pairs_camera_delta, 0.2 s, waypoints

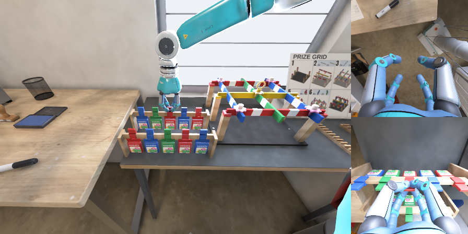R -21 -35 485, -1 80 60, 70 44 -56, 6, tips 0 -7 122, 8 0 123, 0 12 122, -12 0 122. L -393 39 44, 0 79 62, 82 -36 46, 48, tips 0 31 123, 31 0 123, 0 -31 123, -31 0 123. Base. Head -32 38. Camera 1140, 0 -79 -62

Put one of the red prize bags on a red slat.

R: position x=+0 y=-20 z=-17 rotation rx=+0.0 ry=+0.3 rz=-0.4 grip=-6 thumb thumb_x=+0 thumb_y=+13 thumb_z=-9 index index_x=-21 index_y=+0 index_z=-14 middle middle_x=+0 middle_y=-19 middle_z=-11 ring ring_x=+21 ring_y=+0 ring_z=-13 | L: position x=+0 y=+0 z=+1 grip=+1 thumb thumb_x=+0 thumb_y=+0 thumb_z=+0 index index_x=+0 index_y=+0 index_z=+1 middle middle_x=+0 middle_y=+0 middle_z=+0 ring ring_x=+0 ring_y=+0 ring_z=+0 | base forward=+0 left=+0 turn_left=-0.1 | head pan=+0.2 tilt=+0.0
